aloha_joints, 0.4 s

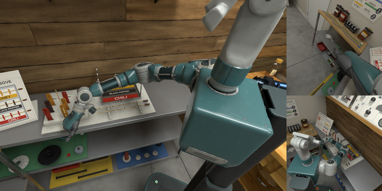R joints 64 21 -82 68 91 -48 -26, 585 64 61, -13 6 -99, 41 91 0, 0, tips 54 100 78, 23 47 56, 5 45 53, -12 42 47, -29 43 48. Torso joints 759. Base. Camera 146 370 760, 23 -71 -67, -93 -37 7
[1.112, 0.363, -1.427, 1.189, 1.588, -0.833, -0.456, 0.00, 0.054, 0.100, 0.078, 0.023, 0.047, 0.056, 0.005, 0.045, 0.053, -0.012, 0.042, 0.047, -0.029, 0.043, 0.048, 0.759, 0.000, 0.000, 0.000]

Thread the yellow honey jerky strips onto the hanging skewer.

[1.116, 0.323, -1.366, 1.015, 1.666, -0.893, -0.627, 0.00, 0.054, 0.101, 0.078, 0.023, 0.049, 0.055, 0.005, 0.047, 0.053, -0.012, 0.043, 0.046, -0.029, 0.044, 0.048, 0.759, 0.000, 0.000, 0.000]
